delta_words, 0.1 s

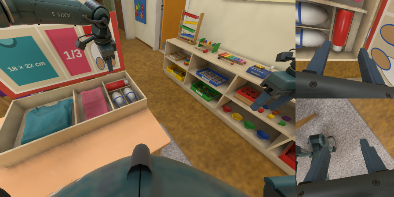R 385 269 230, -1 100 1, 100 1 2, 51. L -190 252 483, -14 96 26, -46 -29 84, 47. Base. Head -3 45. Camera 449, 0 71 71, 100 0 0

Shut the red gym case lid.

R right 0 L left 8 up 17 near 6 tipaway 2 tipleft 1 B500500500 E501500
